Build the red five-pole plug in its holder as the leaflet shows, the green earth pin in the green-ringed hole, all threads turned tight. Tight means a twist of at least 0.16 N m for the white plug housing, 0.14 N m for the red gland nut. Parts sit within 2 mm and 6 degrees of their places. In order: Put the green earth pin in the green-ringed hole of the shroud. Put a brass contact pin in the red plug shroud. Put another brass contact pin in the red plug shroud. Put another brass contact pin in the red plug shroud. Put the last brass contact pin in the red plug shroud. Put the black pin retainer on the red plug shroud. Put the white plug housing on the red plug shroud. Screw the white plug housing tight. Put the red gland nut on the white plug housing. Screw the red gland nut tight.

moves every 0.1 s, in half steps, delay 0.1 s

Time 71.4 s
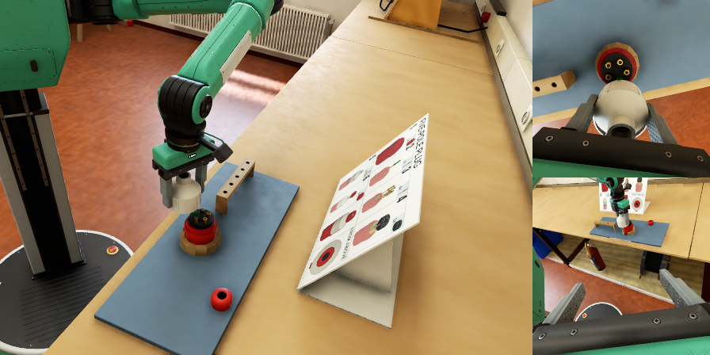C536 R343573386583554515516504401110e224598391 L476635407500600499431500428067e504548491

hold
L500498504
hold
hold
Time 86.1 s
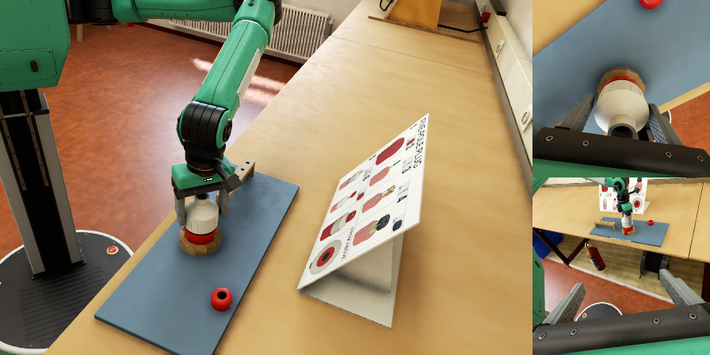C536 R343573386583554515516504401110e224598391 L486643401500600500416500445077e504554486

L500498502500400500500
L500498502500400500500
L500498502500400500500e496490494
L500498502500400500500
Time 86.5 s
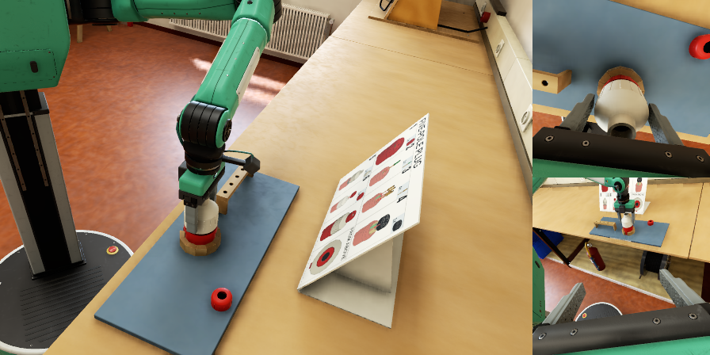C536 R343573386583554515516503401110e224598391 L486643401500600500488500401077e503552485

L500498502500416500500
L500498504500456500500
L500498504500488500500
hold
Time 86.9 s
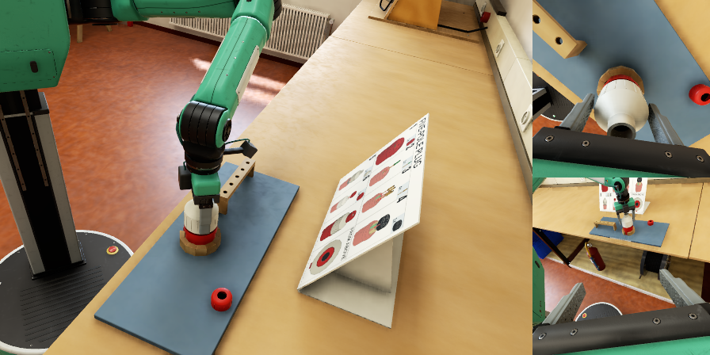C536 R343573386583554515516504401110e224598391 L486643401500600500527500404077e503551485

L500498502500500500460
L500498502500502500460
L498500502500502500490
L500498502498500500490
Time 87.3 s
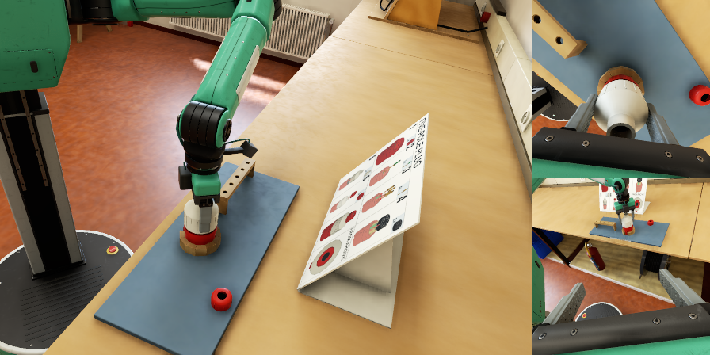C536 R343573386583554515516504401110e224598391 L486643401500600501527500404068e503551485

L500500502498516500490
L500500502500560500500
L500500502500596500500e500506496
L500500502498606500500
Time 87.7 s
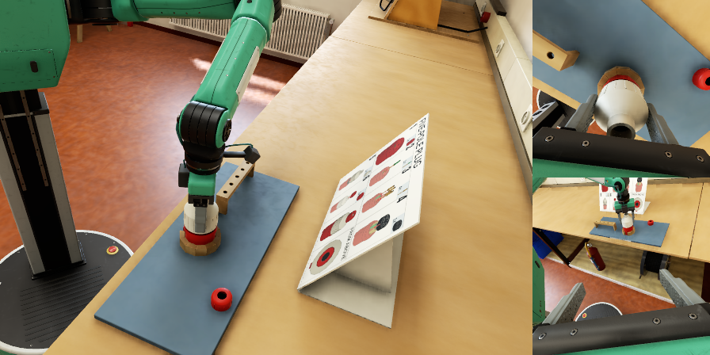C536 R343573386583554515516504401110e224598391 L486643401500600501496501400068e503552485

L500500502498608500500
L500500502498610500500e502510500
L500500502498610500500
L500500502500608500500
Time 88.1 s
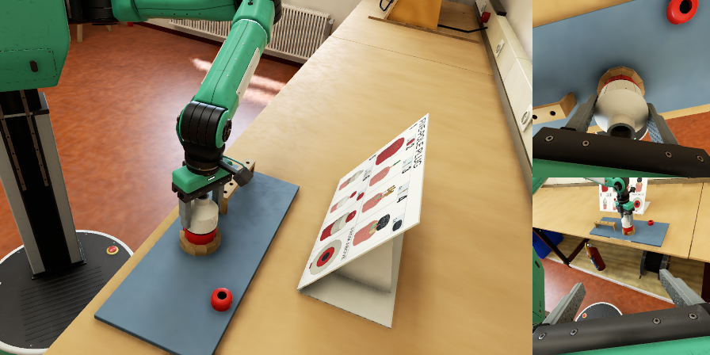C536 R343573386583554515516504401110e224598391 L486643401500600500423500436068e504553486

L500500502500608500500e500508498
L500500502498608500500
L500500502498608500500
L502500502498608500500e500506496
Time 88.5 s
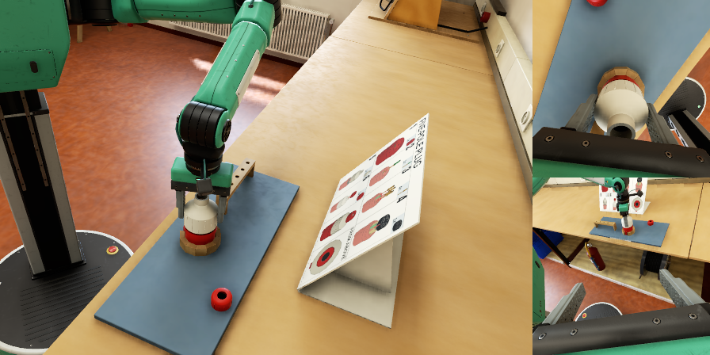C536 R343573386583554515516503401110e224598391 L486643401500600500401500514068e504555486

L502500502500610500500
L502500502500608500500
L502500502498608500500
L502500502498608500500e500506498
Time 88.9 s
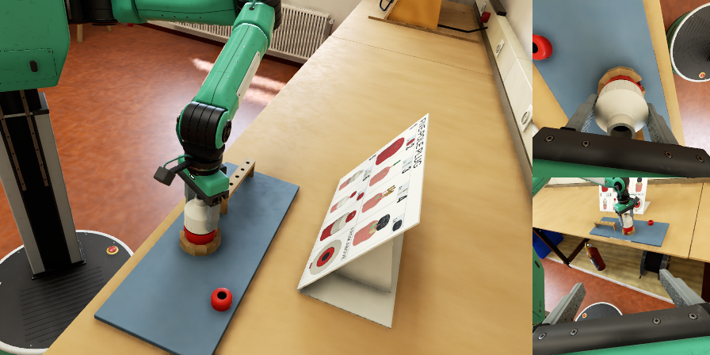C536 R343573386583554515516504401110e224598391 L486643401500600500453500588068e505557487

L502500502498608498500
L502500502498610498500
L502500502500608500500e498502494
L500500502500608500500
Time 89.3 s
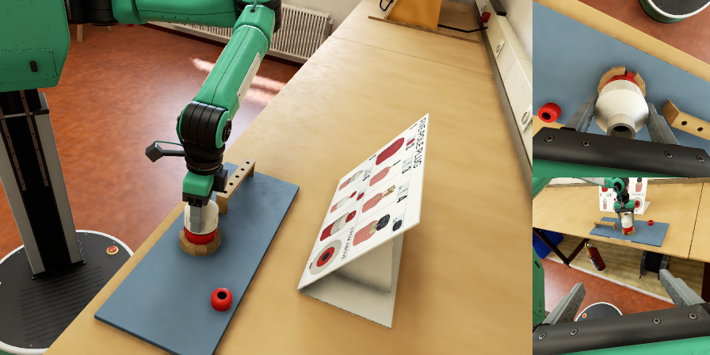C536 R343573386583554515516504401110e224598391 L486643401500600500525500597068e505558488

L500500502498610498500
L500500500498610500500
L500500500500608500500e498500494
L500500502498608500500
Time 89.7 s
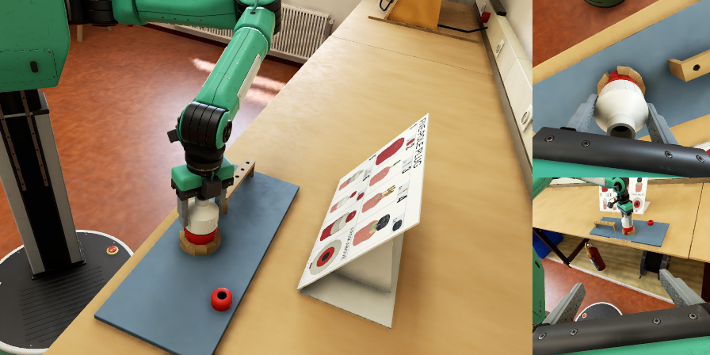C536 R343573386583554515516503401110e224598391 L486643401500600500588500547068e505560488

L500500500498592500500
L500500500500548500500
L500500500498514500500
hold
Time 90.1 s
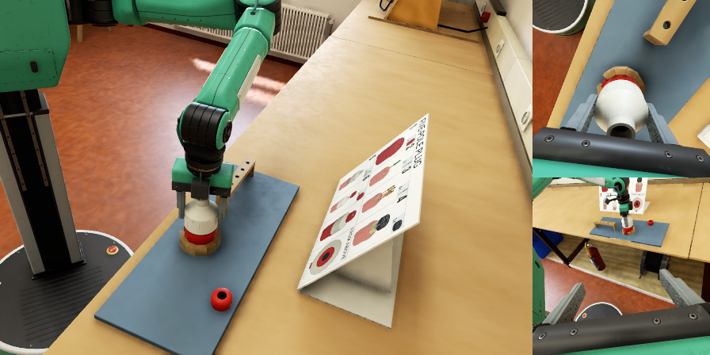C536 R343573386583554515516503401110e224598391 L486643401500600500600500495068e505560488

hold
L500500500498498500510
L500500500498498500509
L500500502500500500500
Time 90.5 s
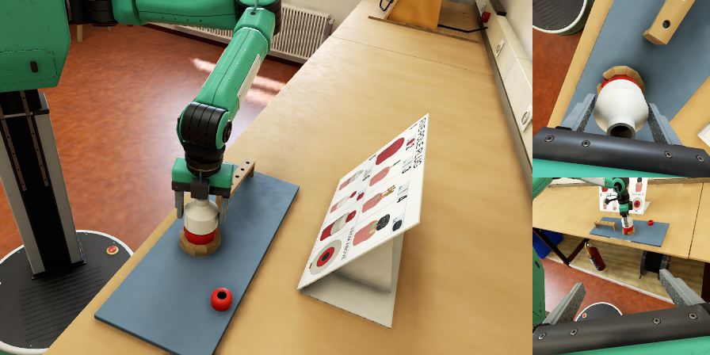C536 R343573386583554515516503401110e224598391 L486644401500600500600500496078e505560488

hold
L500496504500484500500
L500496502498444500500
L498498502498412500500e498494496
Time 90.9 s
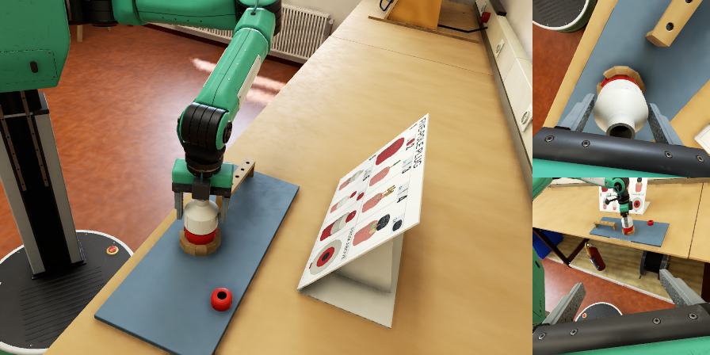C536 R343573386583554515516503401110e224598391 L486644401500600500600500506077e505560488

L498500502500400500500
L500498502500398500500
L500498502500398502500e498494496
L500498504500400502500
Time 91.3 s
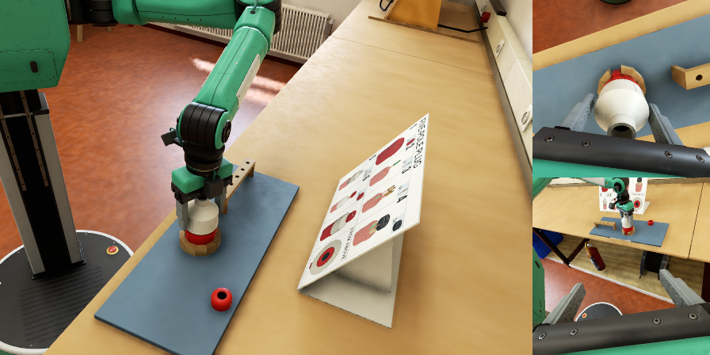C536 R343573386583554515516504401110e224598391 L486644401501600500568500573077e505559488

L500498502500400500500
L500500502500398500500
L498498502500398502500e498494496
L498498504500400502500
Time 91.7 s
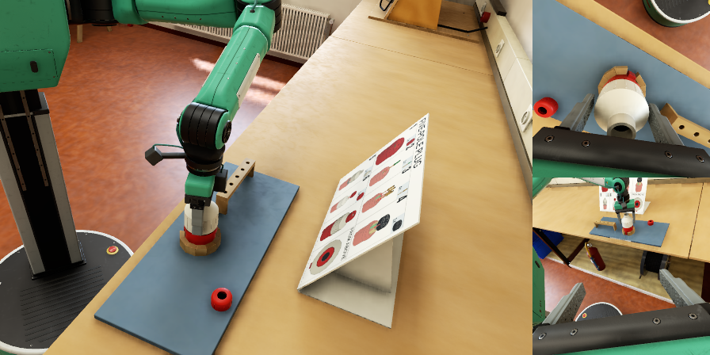C536 R343573386583554515516504401110e224598391 L486644401500600500496500600077e505558487

L500498502500400500500
L500498502500398500500e498496496
L500498502500400500500
L500498504500400500500
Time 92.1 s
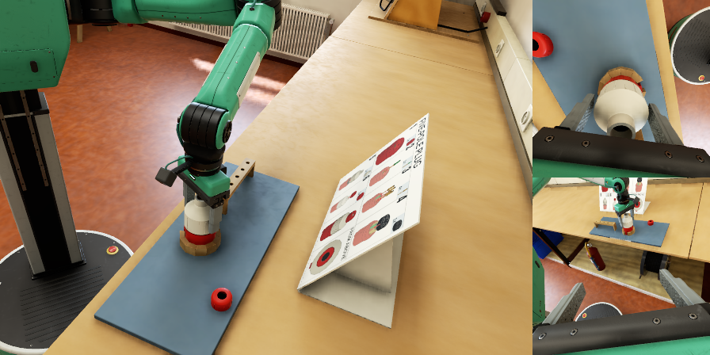C536 R343573386583554515516503401110e224598391 L486643401500600500427500568077e504557487

L500500504500400500500e497492492
L500498502500400500500
L500496502500400500500
L500498502500398500500
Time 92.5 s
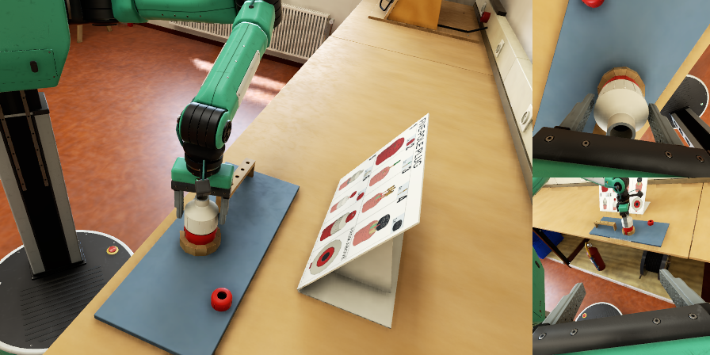C536 R343573386583554515516504401110e224598391 L486643401500600500401500489077e504555486

L500500502500398500500e497492492
L500500502500400500500
L500498502500400500500
L498498504500400500500e496492494
